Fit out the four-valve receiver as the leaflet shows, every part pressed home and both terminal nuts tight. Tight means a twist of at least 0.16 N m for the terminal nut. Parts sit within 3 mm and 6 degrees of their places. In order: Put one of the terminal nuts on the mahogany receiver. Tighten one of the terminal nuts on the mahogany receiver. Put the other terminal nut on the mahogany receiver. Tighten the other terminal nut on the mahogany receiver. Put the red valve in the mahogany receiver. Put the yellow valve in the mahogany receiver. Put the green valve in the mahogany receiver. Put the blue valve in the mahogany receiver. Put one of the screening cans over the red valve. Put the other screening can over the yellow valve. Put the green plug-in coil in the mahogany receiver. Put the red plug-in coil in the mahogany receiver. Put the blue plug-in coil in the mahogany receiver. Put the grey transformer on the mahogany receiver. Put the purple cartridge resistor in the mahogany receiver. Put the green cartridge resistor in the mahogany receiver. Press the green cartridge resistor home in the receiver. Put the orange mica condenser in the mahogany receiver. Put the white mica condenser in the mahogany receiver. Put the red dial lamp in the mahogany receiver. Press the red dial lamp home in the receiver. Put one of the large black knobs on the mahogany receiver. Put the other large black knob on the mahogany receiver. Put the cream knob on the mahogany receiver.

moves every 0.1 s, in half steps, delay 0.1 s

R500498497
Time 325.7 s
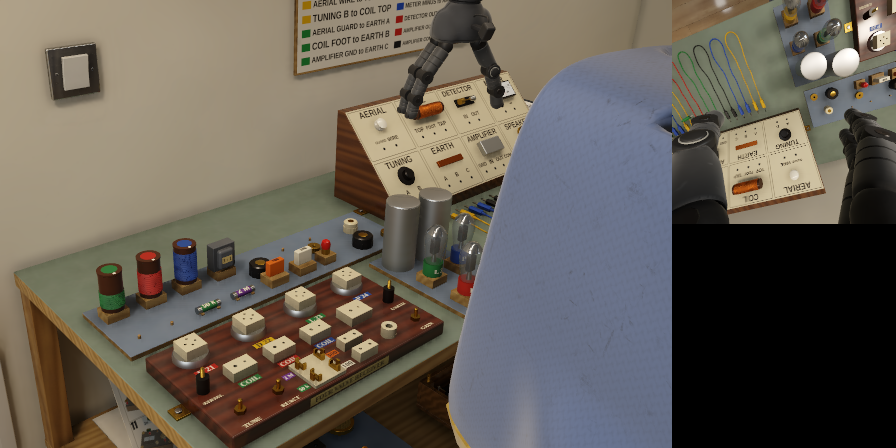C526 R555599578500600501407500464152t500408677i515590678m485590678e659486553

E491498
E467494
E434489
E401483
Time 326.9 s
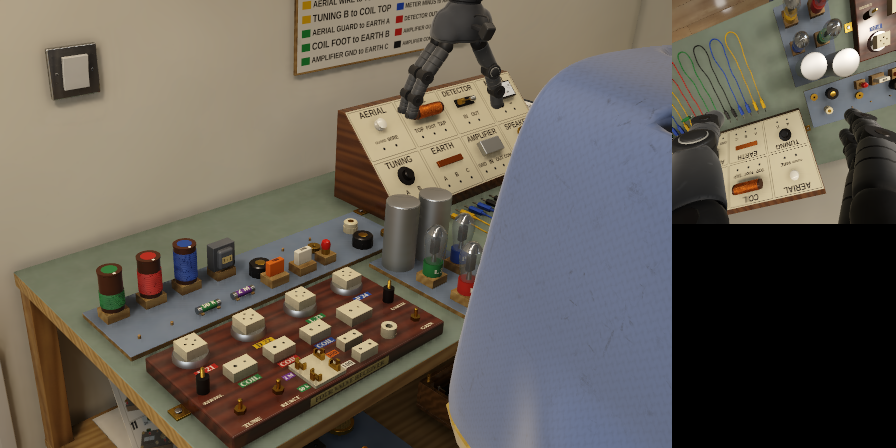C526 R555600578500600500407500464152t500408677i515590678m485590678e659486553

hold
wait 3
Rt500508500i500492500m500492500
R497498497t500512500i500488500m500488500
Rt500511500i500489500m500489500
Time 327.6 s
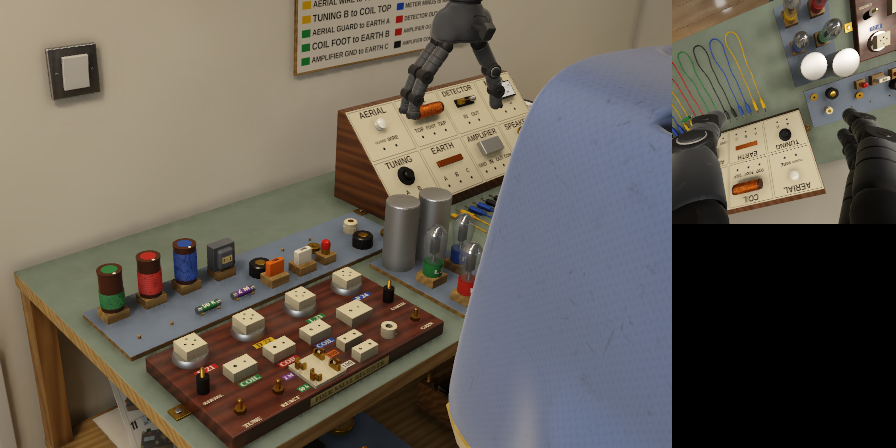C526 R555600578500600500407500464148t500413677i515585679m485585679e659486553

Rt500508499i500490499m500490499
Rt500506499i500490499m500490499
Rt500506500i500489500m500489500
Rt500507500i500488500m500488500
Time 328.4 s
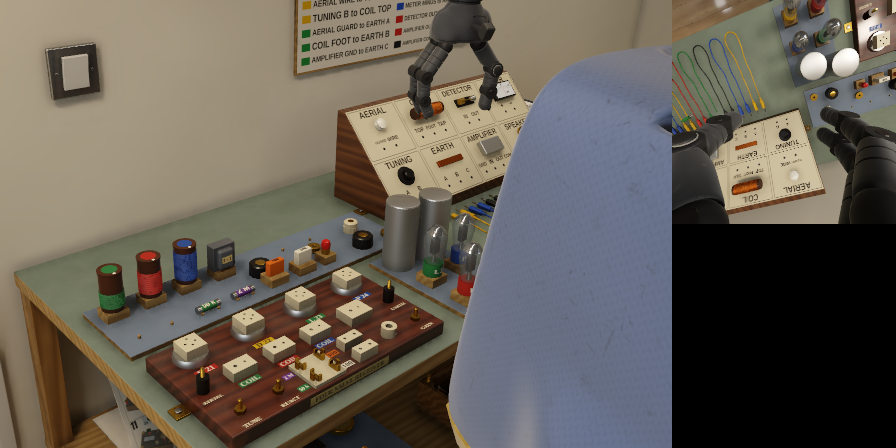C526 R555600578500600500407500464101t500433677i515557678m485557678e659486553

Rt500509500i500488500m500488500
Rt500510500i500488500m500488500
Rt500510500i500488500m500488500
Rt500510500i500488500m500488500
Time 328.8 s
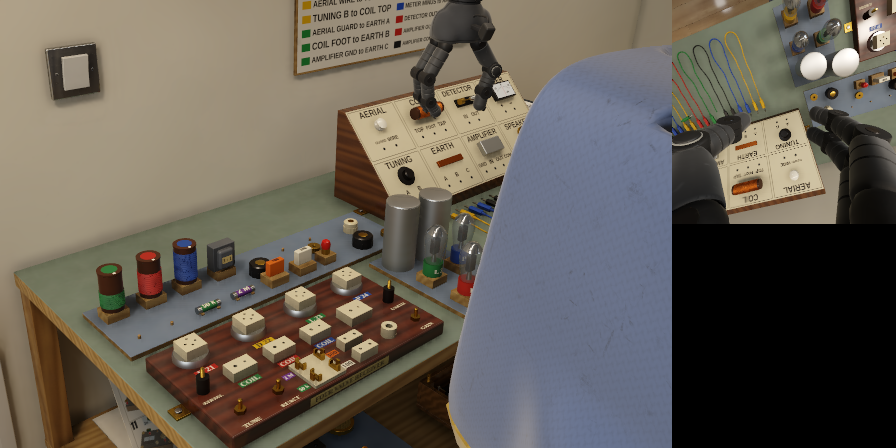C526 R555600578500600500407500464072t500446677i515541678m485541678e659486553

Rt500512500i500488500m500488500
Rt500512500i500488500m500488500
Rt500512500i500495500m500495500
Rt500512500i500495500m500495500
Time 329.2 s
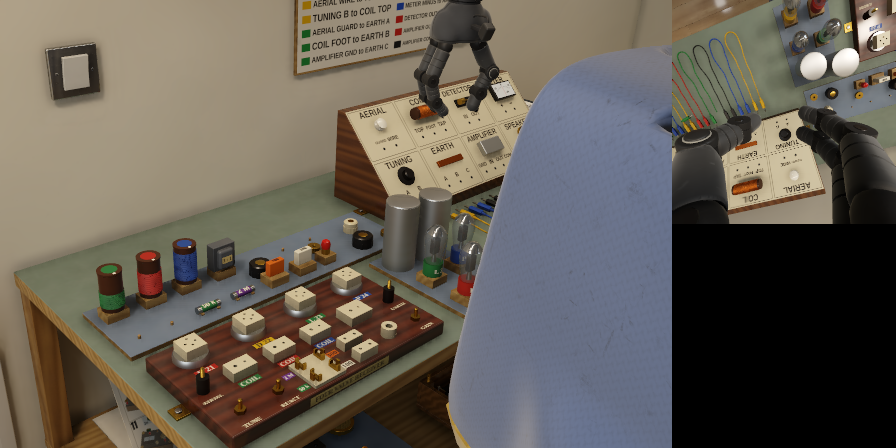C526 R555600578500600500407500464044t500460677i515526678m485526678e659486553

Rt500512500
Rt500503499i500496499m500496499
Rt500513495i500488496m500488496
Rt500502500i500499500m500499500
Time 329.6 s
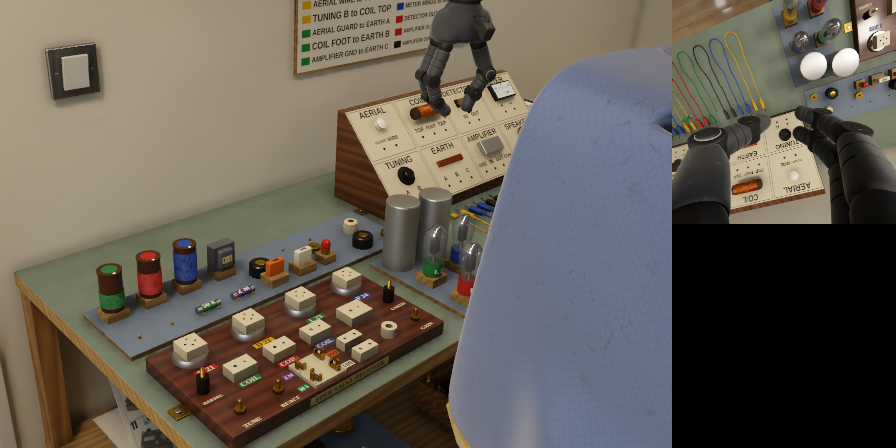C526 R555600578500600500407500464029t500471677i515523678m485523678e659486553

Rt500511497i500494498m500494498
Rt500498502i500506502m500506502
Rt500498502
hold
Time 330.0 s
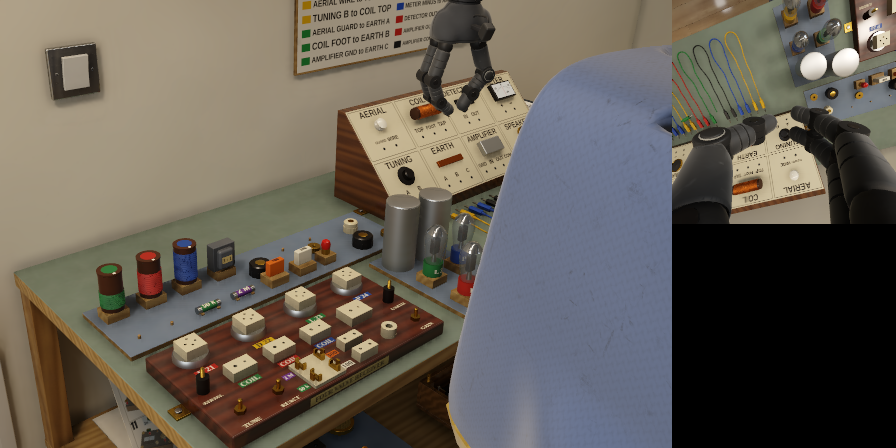C526 R555600578500600500407500464019t500478675i515520677m485520677e659486553

hold
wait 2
R499496494
hold
hold
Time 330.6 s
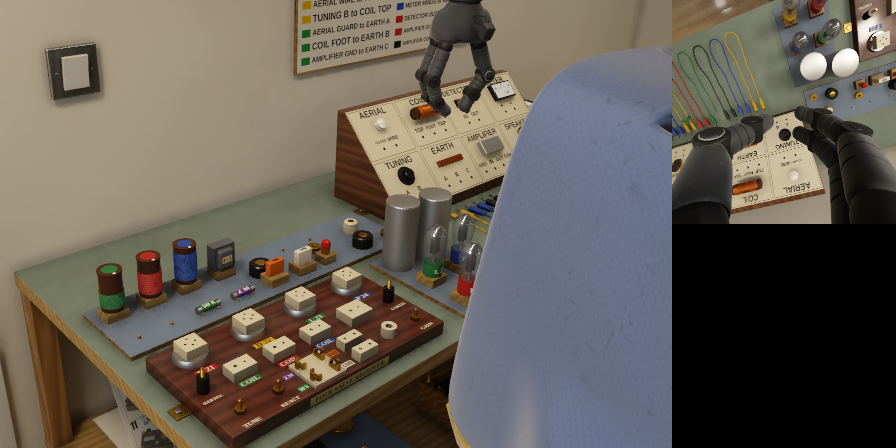C526 R555600578500600500407500464025t500475677i515523678m485523678e659486553

hold
B499501504
B496502516
B493504532
B489506546
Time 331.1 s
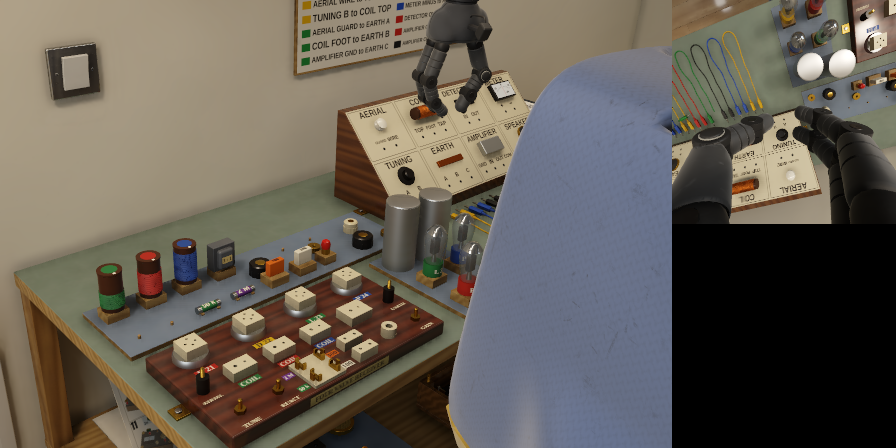C526 R551600576499600500407500462025t500475677i515523678m485523678e656486554

B486508557
B484509565
B484509568
B485508564
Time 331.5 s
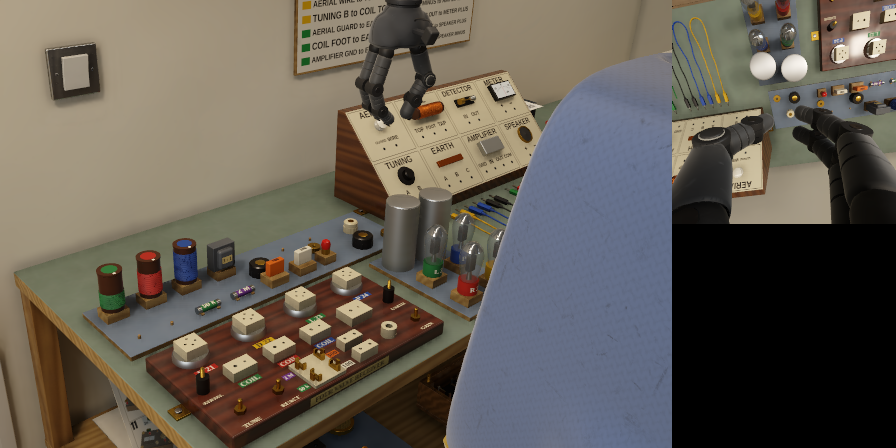C526 R523599561500600500415500448025t500475677i515523678m485523678e631486556

B487507557
B489506545
B493504529
B497502513
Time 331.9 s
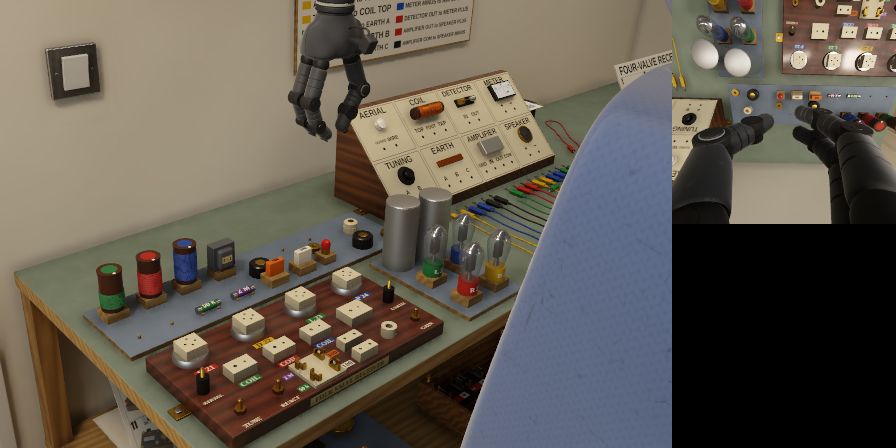C526 R498599541500600500425500434025t500475677i515523678m485523678e605486554

hold
hold
hold
hold
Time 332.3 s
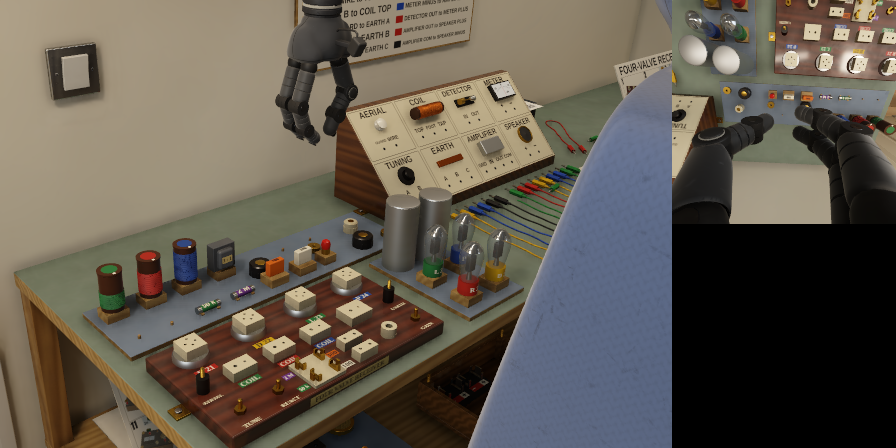C526 R495600538500600500426500432025t500475677i515523678m485523678e601486553

hold
R500492498
R500484498e499492504
R500476498e499480504
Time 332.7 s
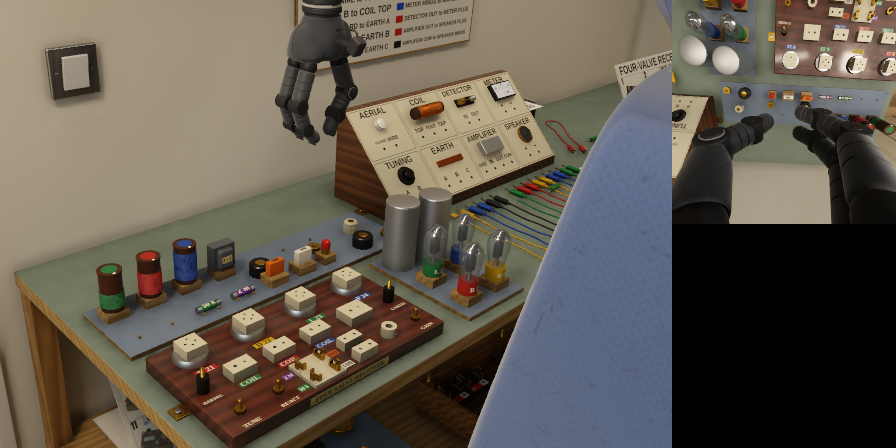C526 R495599538500600500426500432025t500475677i515523678m485523678e601486553

R501466496e497470504
R501460496e499466504
R499450496e500460502
R501444496e502458500
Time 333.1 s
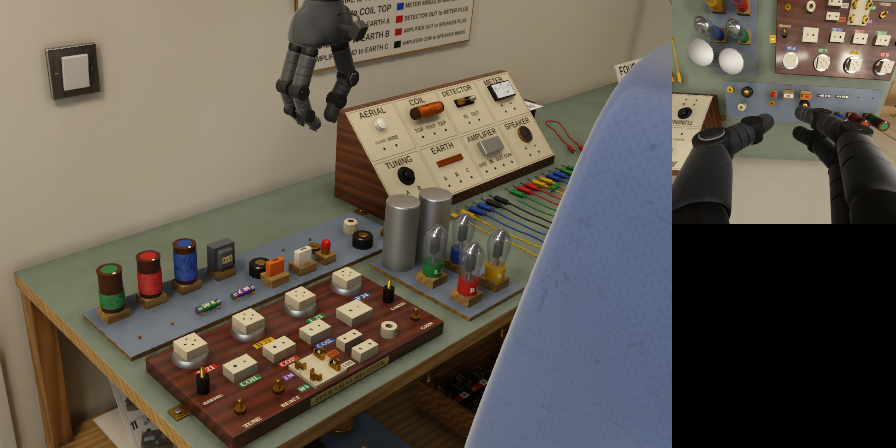C526 R495592538500600500426500433025t500475677i515523678m485523678e601479553

R501450496e500460500
R500456498e500464502
R498458498e497464504
R498456498e497462504
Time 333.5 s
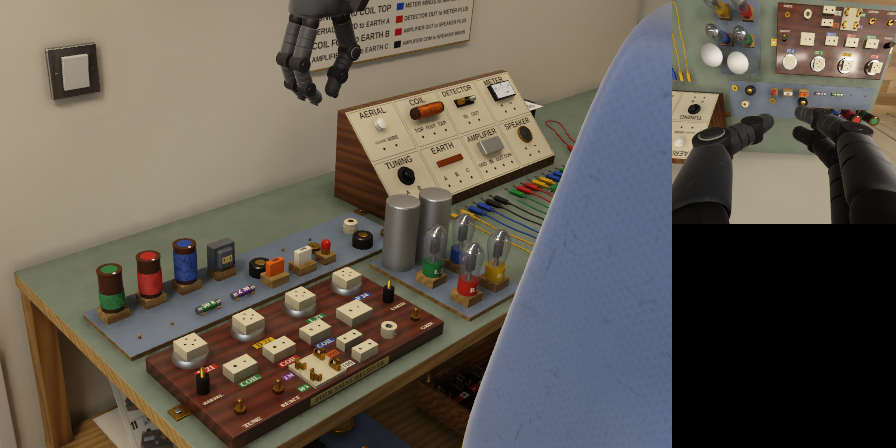C526 R495582538500600500426500433025t500475677i515523678m485523678e602470552

R501454496e499460504
R501454496e499460504
R501454496e499460504
R501452496e500460502
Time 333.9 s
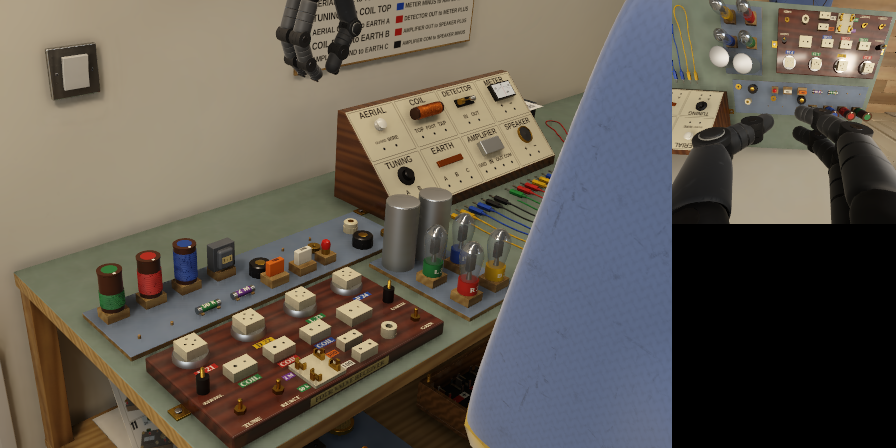C526 R495573538500600500426500433025t500475677i515523678m485523678e602460553

R501456496e500462502
R499456496e500464502
R498460498e497466504
R500458498e499464504
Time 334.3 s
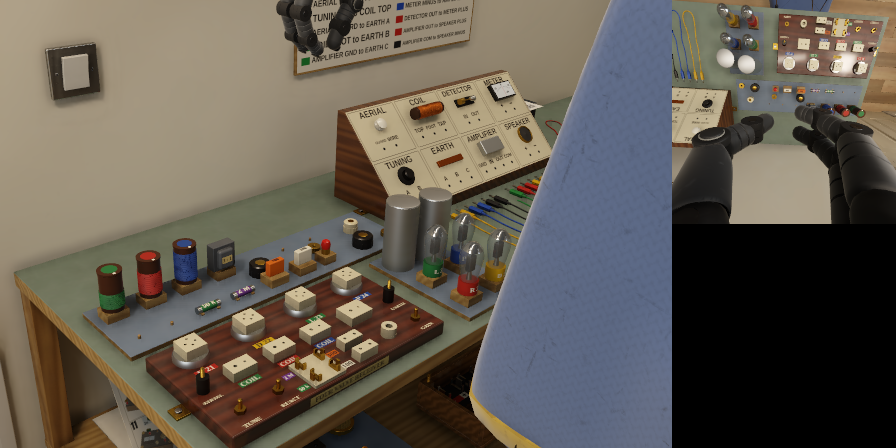C526 R495563538500600500426500433025t500475677i515523678m485523678e602451552

R501456496e499462504
R501454496e499462504
R501456496e497462504
R499454496e499460504
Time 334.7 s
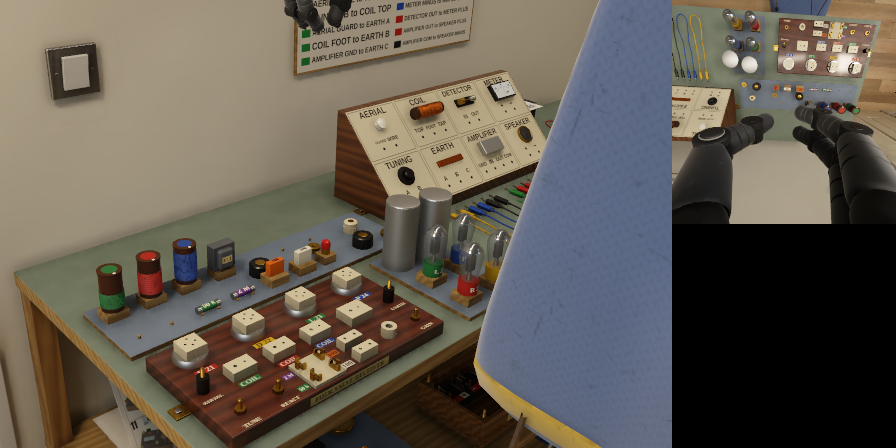C526 R495555538500600500426500432025t500475677i515523678m485523678e602442553

R499454496e497460504
R501452496e499460504
R501456496e499462504
R501454496e500462502
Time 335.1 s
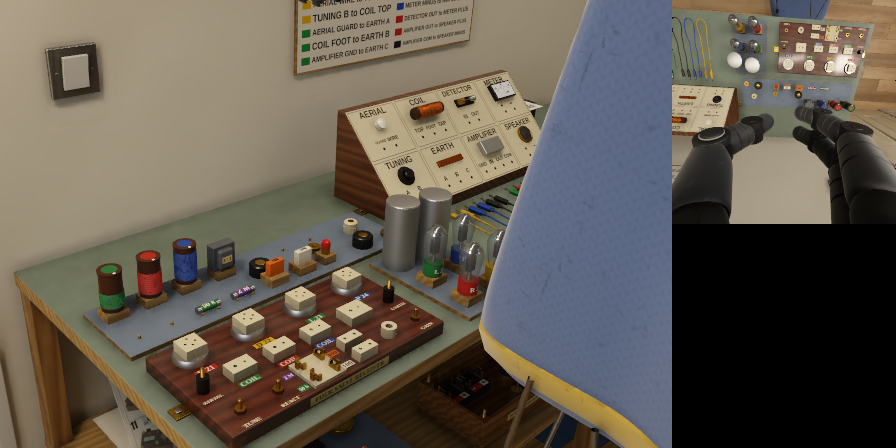C526 R495545538500600500426500433025t500475677i515523678m485523678e602432553

R501456496e500462502
R499464496e497466506
R499474496e495472507
R501482496e497484506
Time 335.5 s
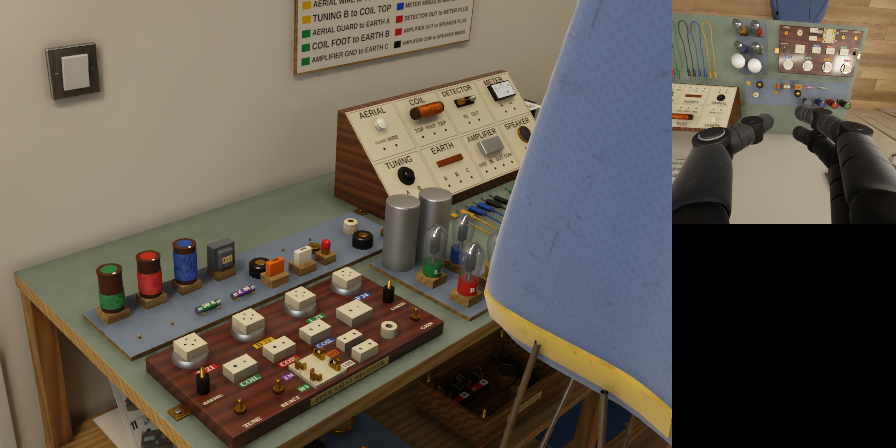C526 R495536538500600500426500433025t500475677i515523678m485523678e601423553

hold
hold
hold
hold
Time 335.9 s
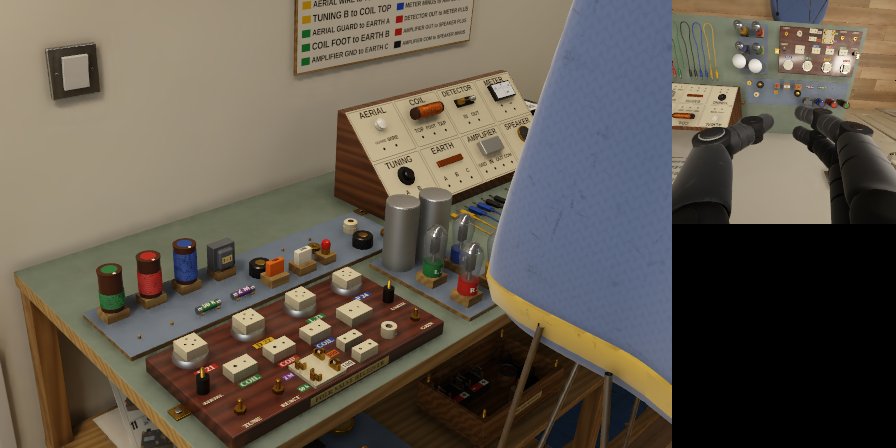C526 R495535538500600500426500433025t500475677i515523678m485523678e601421553

hold
R499496496 E509501
E533505
E565510
E593515
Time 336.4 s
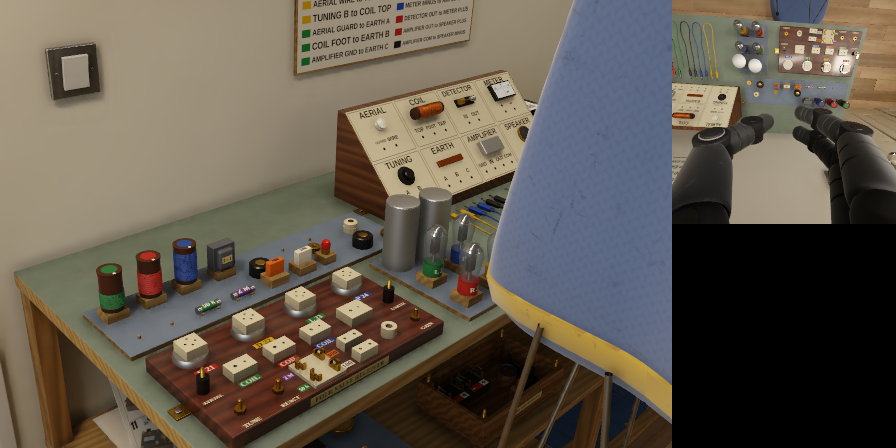C526 R495534538500600500426500433025t500475677i515523678m485523678e601421553

E603516
E593514
E563510
hold
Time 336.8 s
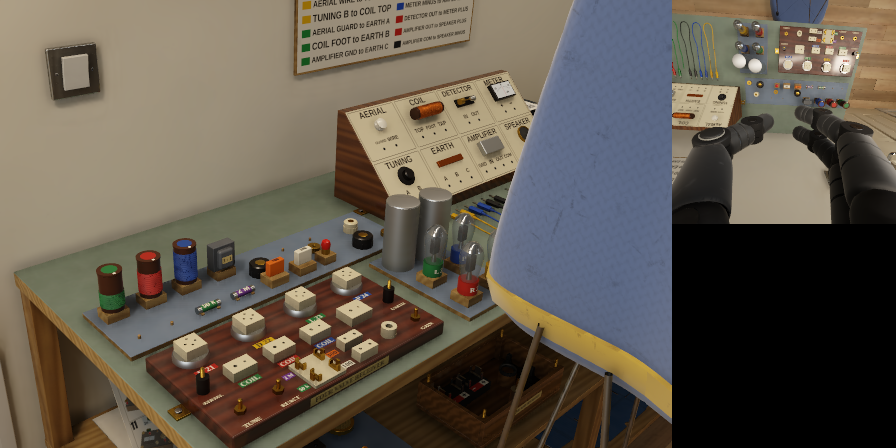C526 R495534538500600500426500433025t500475677i515523678m485523678e601421553

hold
hold
hold
hold
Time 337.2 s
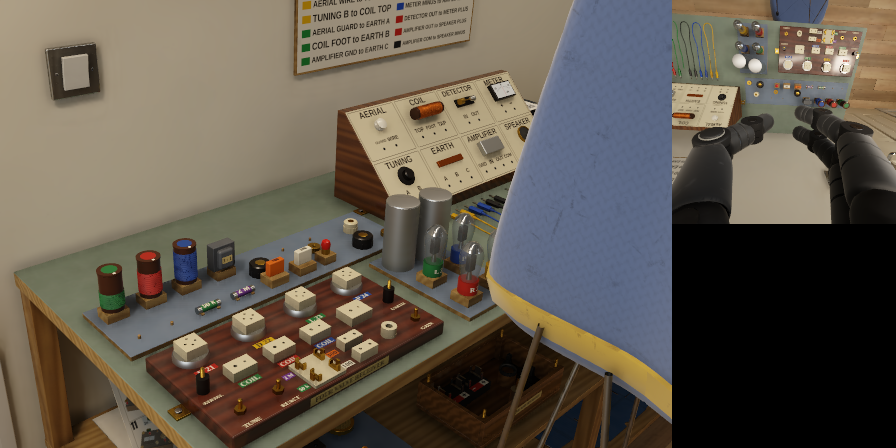C526 R495534538500600500426500433025t500475677i515523678m485523678e601421553

hold
R500518500500502500500
R499542504500504500500
R499572510500506500500e484540528
R498594514500508500500e480550533
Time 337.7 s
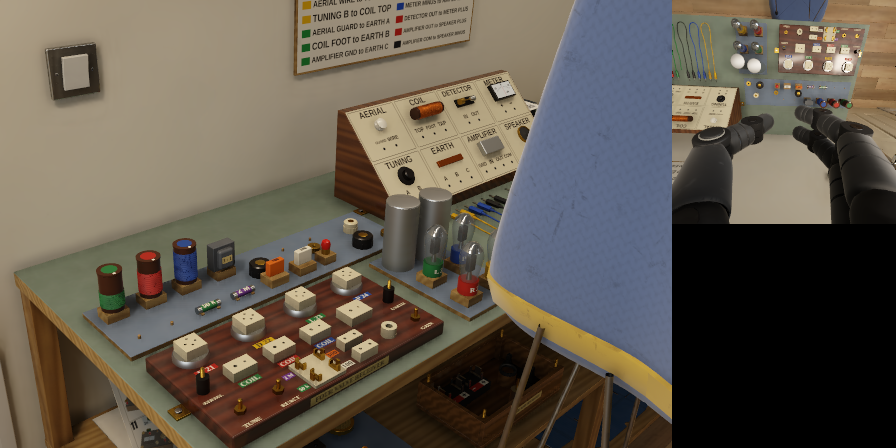C526 R495539539500600500425500434025t500475677i515523678m485523678e600424555

R500610516500510500500e476562538
R500616516502510501500e477570540
R501618517502510501500e475574539
R500618516502512501500e473576538
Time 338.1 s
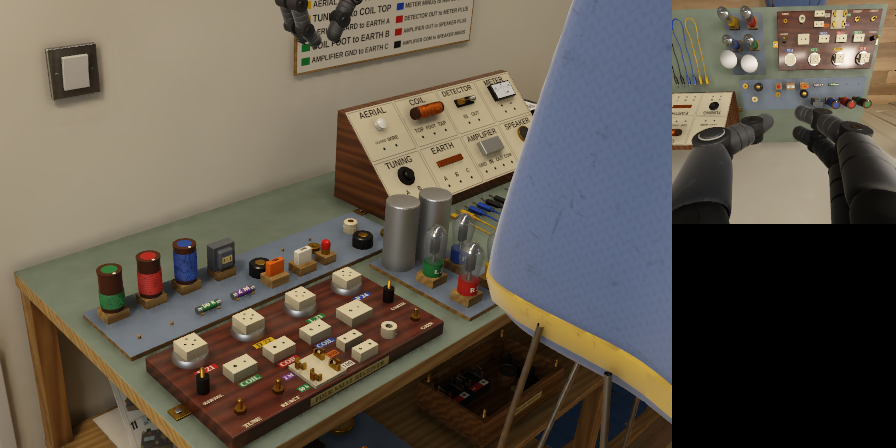C526 R495566543501600500420500440025t500475677i515523678m485523678e595436562

R500618516502512501500e473578535
R500618516502512501500e473580532
R500620516502514501500e473582529
R499620517500514503500e477582528
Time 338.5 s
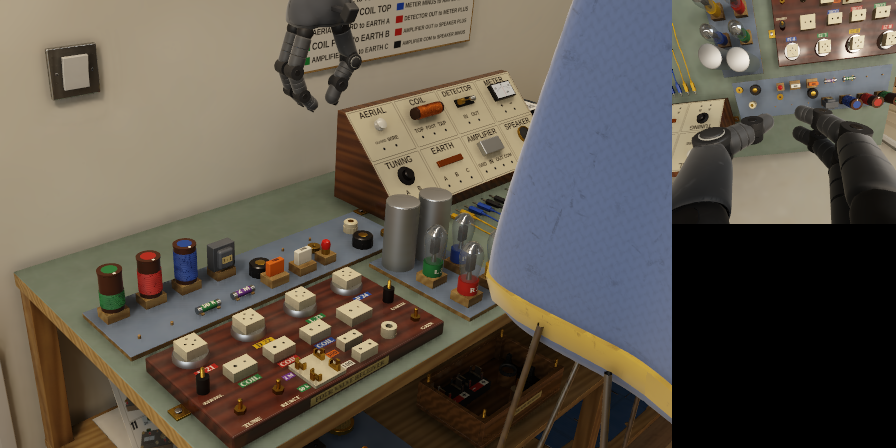C526 R495592547501600500415501447025t500475677i515523678m485523678e588451569

R499618517500512503500e477584525
R500620516502512501500e478586523
R499618517502510501500e476588519
R500618516502510501500e474590515
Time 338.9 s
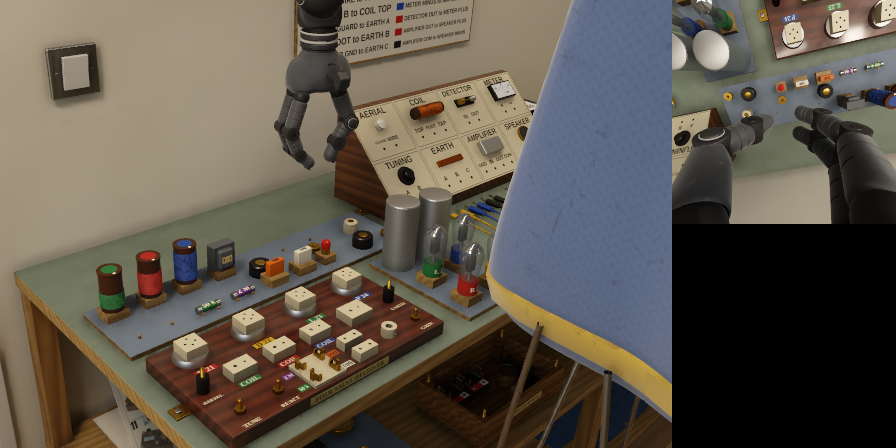C526 R495619551501600499411501455025t500475677i515523678m485523678e582469574

R498610514503508503500e481582513
R500600513503506503500e484578510
R498578509500504503500e500576513
R499552504500504503500e510572513
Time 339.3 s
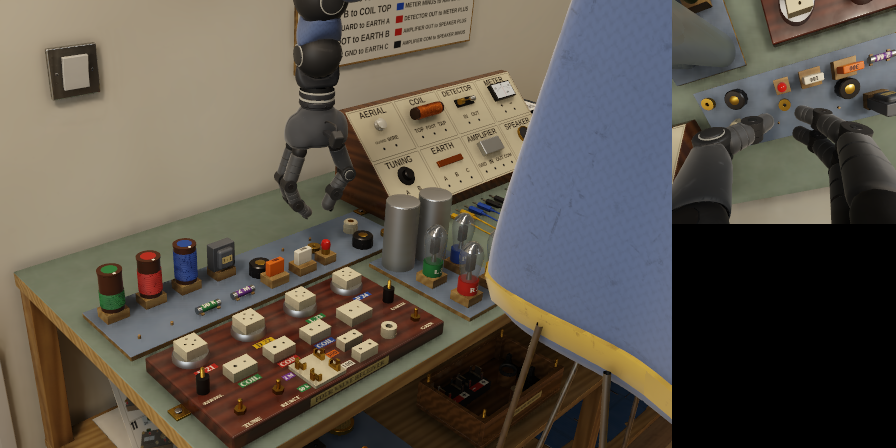C526 R495643555501600500408501460025t500475677i515523678m485523678e576486576

R502524501502502501500e512548510
hold
hold
hold
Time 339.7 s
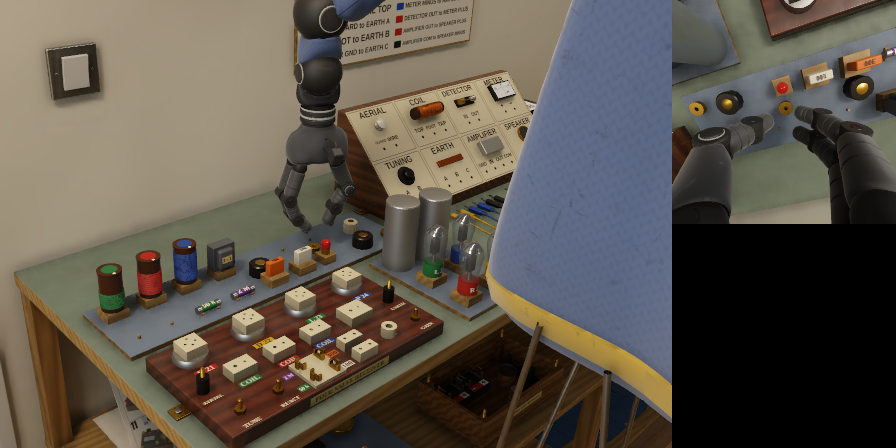C526 R495648556500600500408500461025t500475677i515523678m485523678e578496578

hold
R498498499
R497498497
hold
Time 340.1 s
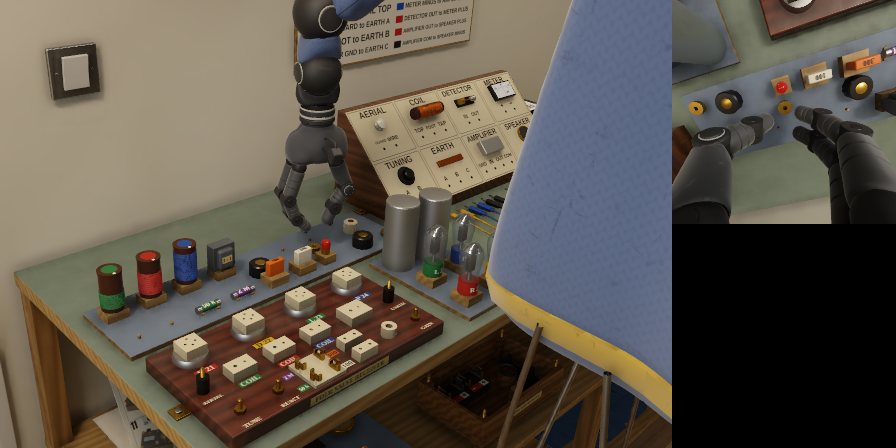C526 R495648556500600500408500461025t500475677i515523678m485523678e578496578

hold
hold
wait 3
R501514496500508500500e506536505
R502534494500514500500e515564510
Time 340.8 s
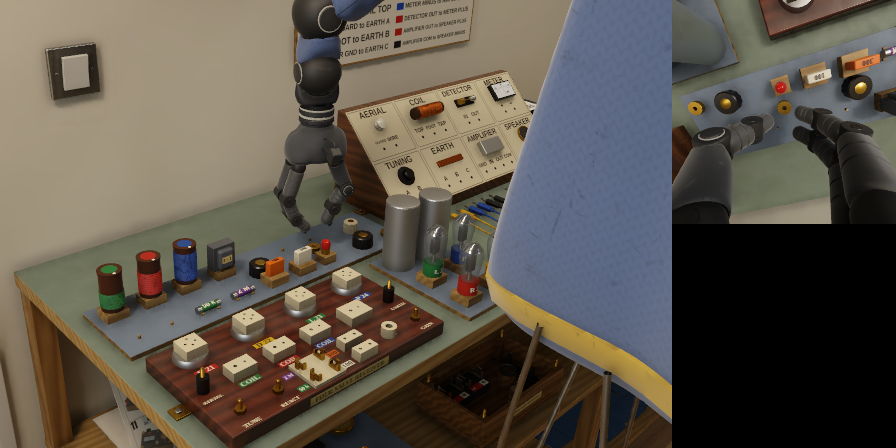C526 R494648555500600500408500462025t500475677i515523678m485523678e577496578

R505546494500512500500e512566507
R504544495502508501500e502546504
R501528496
R498514496
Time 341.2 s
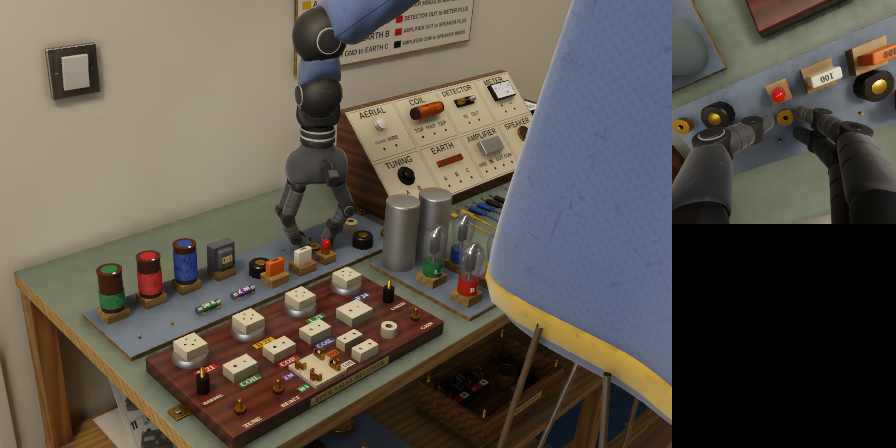C526 R495658555500600500405500470025t500475677i515523678m485523678e579507579

R501514496e500524503
R500510497
Re506524502
hold
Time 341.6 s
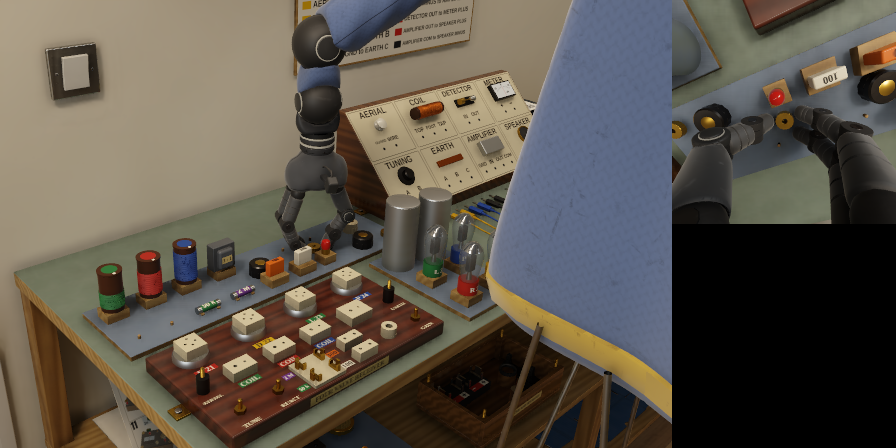C526 R495660555500600500405500469025t500475677i515523678m485523678e579510579

hold
hold
Rt500504500i500496500m500496500
Rt500505500i500495500m500495500
Ri500495500
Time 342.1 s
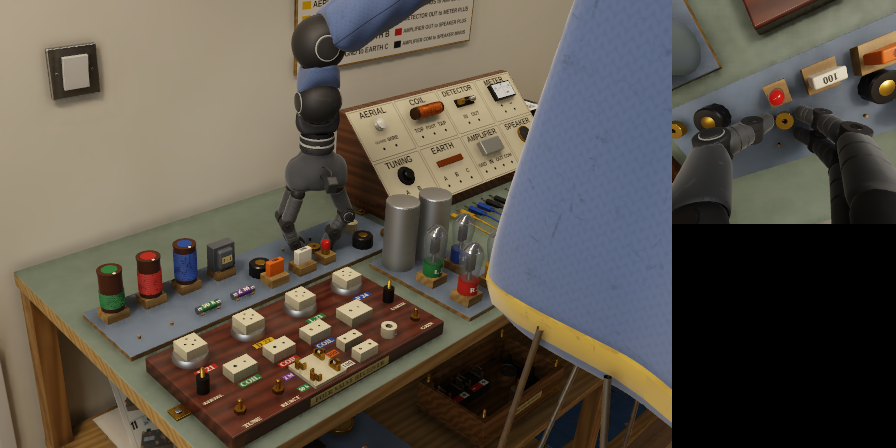C526 R495660555500600501405500469024t500475677i515523678m485523678e580511579

Rt500505500i500495500m500495500
Rt500505500i500495500m500495500
Rt500506500i500499500m500495500
Rt500501499m500495500
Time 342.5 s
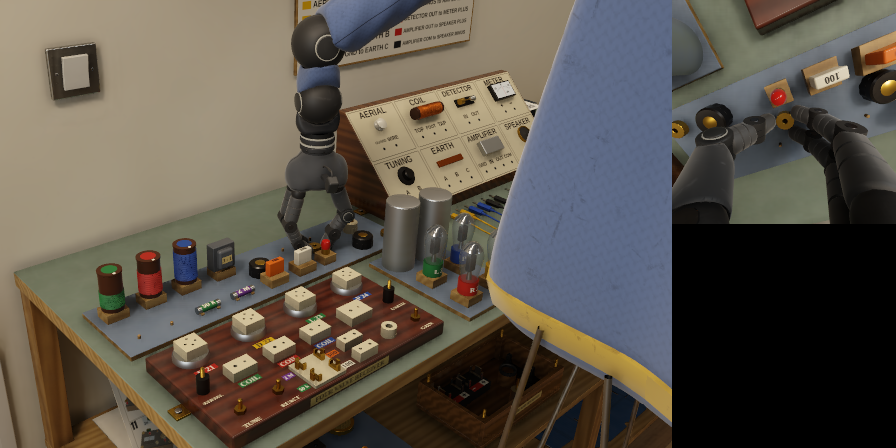C526 R495660555501600501405501470016t500478677i515518678m485516678e579511579

Ri500501499m500495500
Rt500506498i500496499m500499499
R500504497t500511497i500493498m500496498
Rt500515496i500490497m500493497
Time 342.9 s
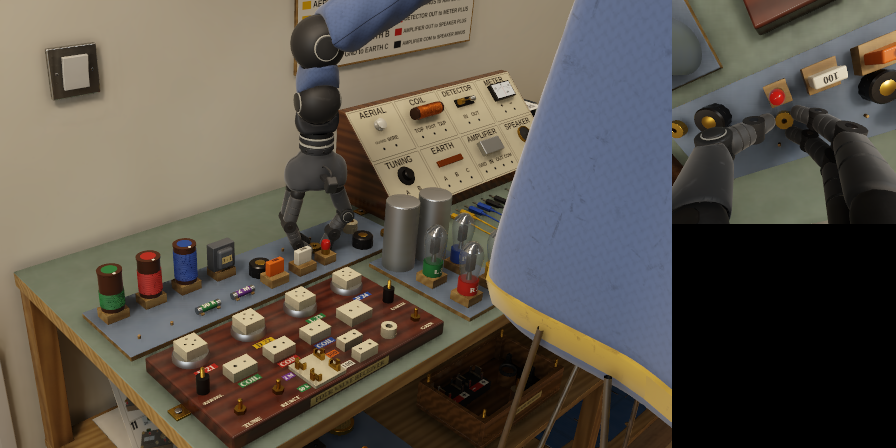C526 R495660555501600501405501469015t500477677i515518678m485513678e579511579

Ri500490497m500492497
Rt500512496
Ri500489496
hold
